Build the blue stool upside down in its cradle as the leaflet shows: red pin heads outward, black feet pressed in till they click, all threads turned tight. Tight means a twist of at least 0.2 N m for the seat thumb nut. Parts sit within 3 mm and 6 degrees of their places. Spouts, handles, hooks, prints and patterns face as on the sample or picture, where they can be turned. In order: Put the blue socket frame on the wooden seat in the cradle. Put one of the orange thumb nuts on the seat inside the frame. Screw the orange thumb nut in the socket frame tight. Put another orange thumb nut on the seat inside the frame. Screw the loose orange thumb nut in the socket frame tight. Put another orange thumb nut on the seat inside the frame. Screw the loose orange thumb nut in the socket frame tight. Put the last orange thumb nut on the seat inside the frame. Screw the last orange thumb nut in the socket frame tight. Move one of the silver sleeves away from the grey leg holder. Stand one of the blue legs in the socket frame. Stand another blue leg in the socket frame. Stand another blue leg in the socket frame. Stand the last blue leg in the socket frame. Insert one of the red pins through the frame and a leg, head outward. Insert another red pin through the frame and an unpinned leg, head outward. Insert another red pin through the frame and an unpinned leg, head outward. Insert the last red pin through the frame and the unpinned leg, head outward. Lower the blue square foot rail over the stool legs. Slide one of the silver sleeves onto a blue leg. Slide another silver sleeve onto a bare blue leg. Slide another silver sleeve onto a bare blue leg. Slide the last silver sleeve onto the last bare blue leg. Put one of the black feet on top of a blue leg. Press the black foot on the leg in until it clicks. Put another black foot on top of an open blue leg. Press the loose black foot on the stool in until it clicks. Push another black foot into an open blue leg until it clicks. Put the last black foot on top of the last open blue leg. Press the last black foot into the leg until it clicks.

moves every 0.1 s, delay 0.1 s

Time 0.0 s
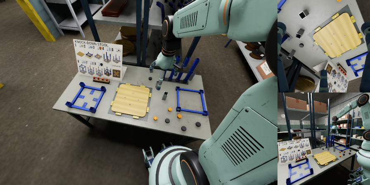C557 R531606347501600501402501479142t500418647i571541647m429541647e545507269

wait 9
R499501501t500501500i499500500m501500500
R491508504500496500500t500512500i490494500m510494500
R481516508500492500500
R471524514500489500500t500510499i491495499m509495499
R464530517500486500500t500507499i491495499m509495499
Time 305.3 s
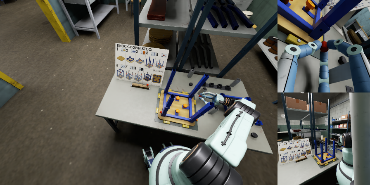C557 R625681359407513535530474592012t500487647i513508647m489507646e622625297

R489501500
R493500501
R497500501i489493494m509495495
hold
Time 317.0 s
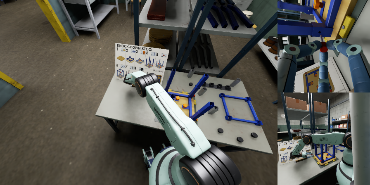C557 R538679379595529487477592533011t500487646i512507646m488506646e509607328

hold
hold
hold
R502501498499499496500
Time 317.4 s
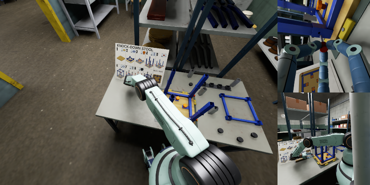C557 R538680379596525486480593530011t500487646i512507646m488506646e509609328

R505502497499499494500m519488487
R508502497499500496500
R509500498
hold
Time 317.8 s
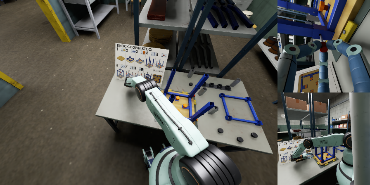C557 R541680378597520486485595529011t500487646i512507646m488506646e509611328

R503500499
hold
hold
R510501498
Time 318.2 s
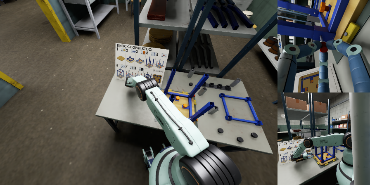C557 R541680378597520486485595529011t500487646i512507646m488506646e510611328

R518500496
R519500496
R516500496
R514501497
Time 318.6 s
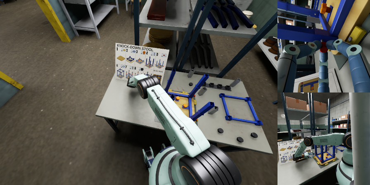C557 R547680377597520486485595529011t500487646i512507645m488506646e512606330

R513500497
R509500498
Ri479489487m520487486
R503500499
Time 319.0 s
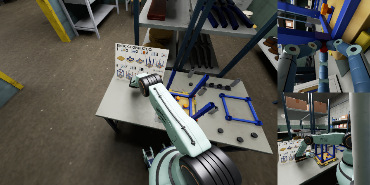C557 R550680376597520486485595529011t500487645i512507645m488507646e513604330

Rt500515492m521487486
hold
R505500499
R506500498
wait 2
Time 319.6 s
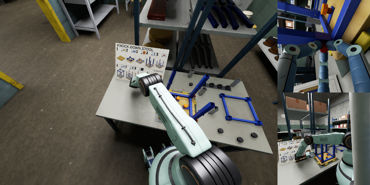C557 R551680376597520486485595529011t500487645i512507646m488507646e514604330

R503500499t500511494i483491490m516489490
R500500500t500504498i494497497m506496497
Rt500499500i501500500m499501500
R499500500t500497500i502502500m498502500
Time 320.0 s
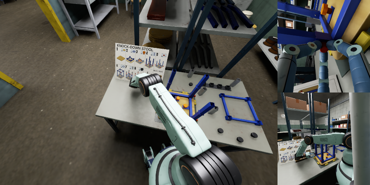C557 R550680376597520486485595529013t500486645i513508646m487507646e513604330

R490500502500499500500t500495500i504502500m496502500
R480498505t500482501i515508500m485509500
R477486511500500504500t500482501i517509500m483510500
R482471517500500508500i513507500m487507500
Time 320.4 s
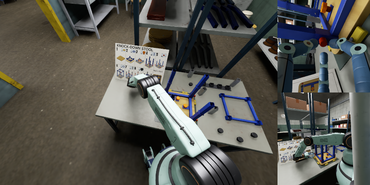C557 R544677378597522486483594529041t500471646i524514646m476514646e511605329

R493460520500500510500t500494500
R504454521500499510500
R512453520500499511500
R516454519500500511500
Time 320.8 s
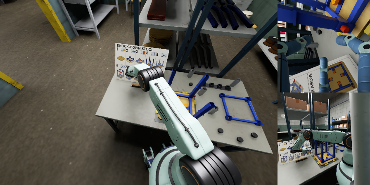C557 R544659387592537488468590528054t500465646i530518646m470517646e514586330

R519454519500500510500
R522455519500499510500
R526457518500499511500
R530459517500499511500
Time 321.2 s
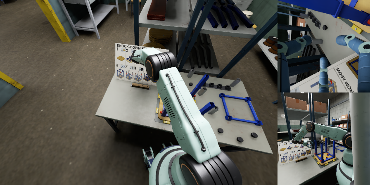C557 R553640395585551488454584528054t500465646i530518646m470517646e523568329

R535463516500499510500
R538469515500499510500
R544477513500499510500
R548487509500499510500
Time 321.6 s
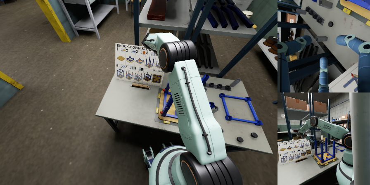C557 R570627401577563489441576527054t500465646i530518646m470517646e535558328

R551498503501499511500
R550507498501499511500
R548513494501499510500
R543517492500499509500
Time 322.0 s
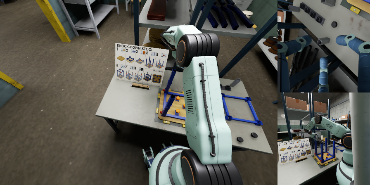C557 R591629401566575491429565526054t500465646i530518646m470517646e548552326

R534515492500499508500
R525511493501499506500
R513506496
R504502498
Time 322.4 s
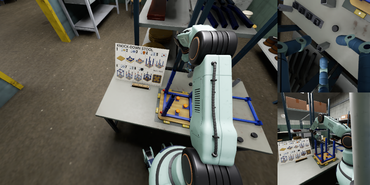C557 R602634398559580492423559526054t500465646i530518646m470517646e555549324

hold
hold
hold
B497497500
B493491500
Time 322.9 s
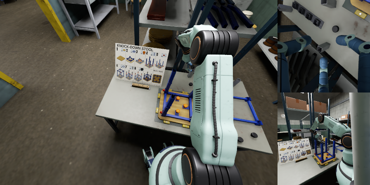C557 R602634398559580492423559526054t500465646i530518646m470517646e556549324

B489485500
B484479500
B480475500
B477471500
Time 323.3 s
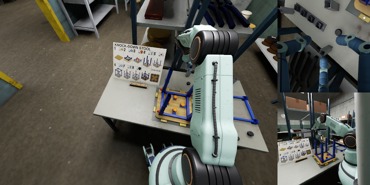C557 R602634398559580492424559526054t500465646i530518646m470517646e557549323

B475468501
B473465501
B473465500
B472464500
